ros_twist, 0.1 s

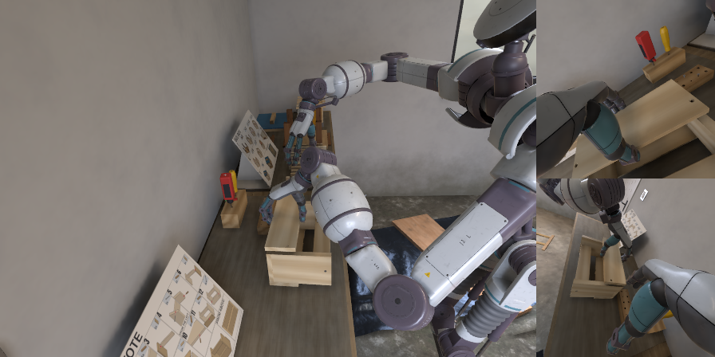R 591 -278 1110, -1 0 -100, 54 84 0, 119, tips 22 -13 152, 30 128 154, 6 131 155. L 648 -10 1004, -1 0 -100, -100 6 1, 89, tips 21 -4 154, 30 -113 155, 6 -114 154. Base. Camera 536 945 1704, 14 -86 -49, -99 -11 -9

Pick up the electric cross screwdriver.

right_twist: {linear: {x: 0.000, y: 0.000, z: 0.000}, angular: {x: 0.00, y: 0.00, z: 0.00}}
right_gripper: {position: 0.119}
right_thumb: {thumb_x: 0.000, thumb_y: 0.000, thumb_z: 0.000}
right_index: {index_x: 0.000, index_y: 0.000, index_z: 0.000}
right_middle: {middle_x: 0.000, middle_y: 0.000, middle_z: 0.000}
left_twist: {linear: {x: -0.004, y: -0.003, z: -0.011}, angular: {x: 0.00, y: 0.00, z: 0.04}}
left_gripper: {position: 0.074}
left_thumb: {thumb_x: 0.000, thumb_y: 0.000, thumb_z: 0.000}
left_index: {index_x: 0.000, index_y: 0.000, index_z: 0.000}
left_middle: {middle_x: 0.000, middle_y: 0.000, middle_z: 0.000}
cmd_vel: {linear: {x: 0.000, y: 0.000}, angular: {z: 0.00}}
